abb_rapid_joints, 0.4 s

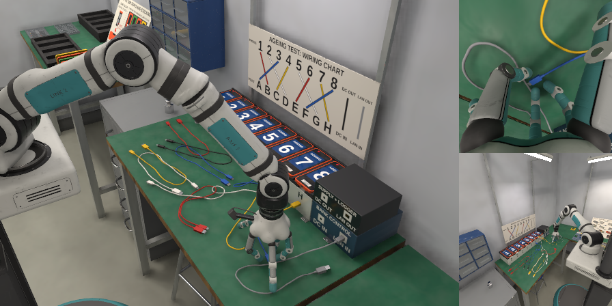R joints 36 57 84 0 39 -24, 546 -355 18, -1 0 -100, 98 -21 -1, 30, tips 0 -23 146, 112 -36 130, 14 18 147, -14 19 146, -113 -37 129. Torso joints 737. Base. Camera 75 -950 861, 42 71 -57, 85 -52 -1
MoveAbsJ [36.1,57.5,83.8,-0.3,38.8,-23.6], vmax, fine, tool0;
g_MoveTo 30.0;
Set_thumb [0.0,-22.9,146.4];
Set_index [112.4,-36.3,129.5];
Set_middle [13.6,18.5,146.5];
Set_ring [-13.7,18.8,146.5];
Set_little [-112.6,-36.8,129.2];
Set_torso [737.3];
Set_base [0.0,0.0,0.0];

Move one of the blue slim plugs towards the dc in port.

MoveAbsJ [35.5,57.0,84.5,-0.2,38.6,-23.0], vmax, fine, tool0;
g_MoveTo 30.2;
Set_thumb [0.0,-23.0,146.4];
Set_index [111.9,-36.7,129.8];
Set_middle [13.7,18.8,146.7];
Set_ring [-13.9,18.8,146.4];
Set_little [-112.4,-36.8,128.8];
